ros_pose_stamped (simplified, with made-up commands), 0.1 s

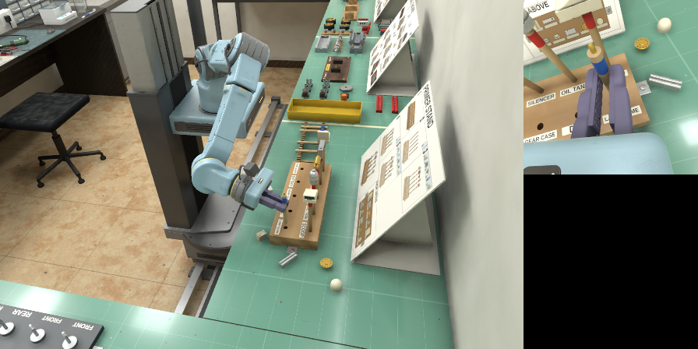R 422 -610 106, 95 -18 -26, -18 -98 0, 8. Base. Camera 584 -1288 743, -23 76 -61, 97 23 -7
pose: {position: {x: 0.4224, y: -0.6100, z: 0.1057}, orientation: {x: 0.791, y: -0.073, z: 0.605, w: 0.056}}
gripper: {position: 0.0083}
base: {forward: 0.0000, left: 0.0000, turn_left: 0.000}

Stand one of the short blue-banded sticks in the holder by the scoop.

pose: {position: {x: 0.4219, y: -0.6096, z: 0.0901}, orientation: {x: 0.791, y: -0.074, z: 0.605, w: 0.056}}
gripper: {position: 0.0005}
base: {forward: 0.0000, left: -0.0001, turn_left: 0.000}
